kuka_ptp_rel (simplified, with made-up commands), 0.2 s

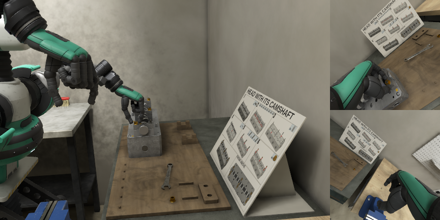R joints 112 88 -47 120 -81 107 -147, 347 -346 1215, 0 0 -100, 100 1 0, 30, tips 15 16 125, 15 78 126, 6 44 74, -10 40 66, -22 39 59. L joints 131 71 -110 138 69 -71 67, 434 177 1011, 4 -1 -100, -100 8 -4, 7, tips 16 -31 124, 16 -63 125, 7 -43 66, -10 -41 61, -22 -40 55. Torso joints 222. Base. Camera 492 -945 1341, 5 97 -26, 100 -6 -5

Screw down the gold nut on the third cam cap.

R: PTP_REL {A1 0.10, A2 -0.11, A3 0.09, A4 0.12, A5 0.05, A6 0.16, A7 0.20}
R: GRIP(30.4)
L: PTP_REL {A1 -0.09, A2 -5.61, A3 0.48, A4 -0.61, A5 -0.88, A6 -8.66, A7 14.79}
L: GRIP(6.5)
L: SET_middle({middle_x 0.0, middle_y -1.0, middle_z 0.4})
L: SET_ring({ring_x 0.0, ring_y -0.6, ring_z 2.1})
L: SET_little({little_x 0.2, little_y -0.4, little_z 1.7})
